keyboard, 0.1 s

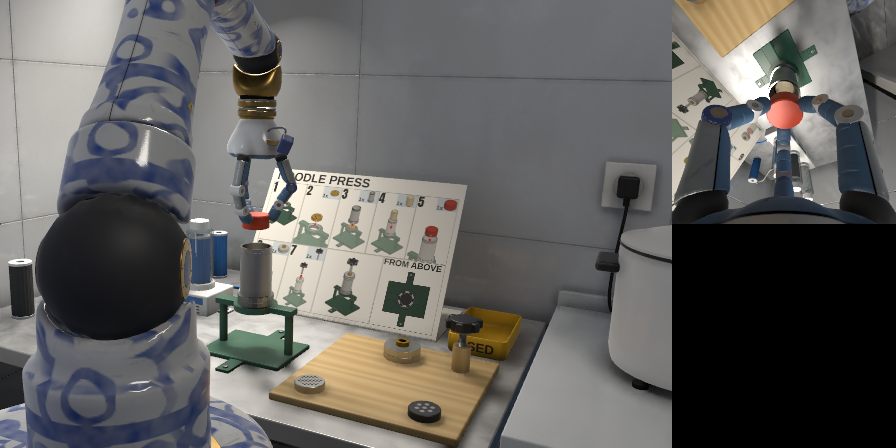R -120 187 1021, 1 100 -1, -100 1 -8, 36, tips 0 -25 146, 23 13 146, -23 13 146. Base. Camera 1202, 1 19 98, 100 -4 0

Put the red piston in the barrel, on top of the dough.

> d1 f8 w1 x15
